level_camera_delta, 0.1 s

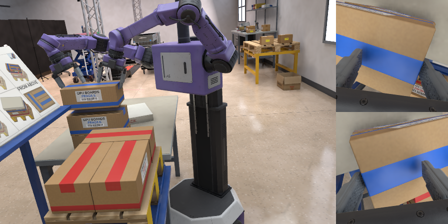R -469 231 1209, 35 94 -2, 93 -35 -5, 94. L -293 235 1198, -35 94 2, 93 35 -5, 94. Base. Camera 565, -3 32 95, 100 9 0

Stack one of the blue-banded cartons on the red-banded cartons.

R510499498499499495500 L493496500500499505500 B492500492
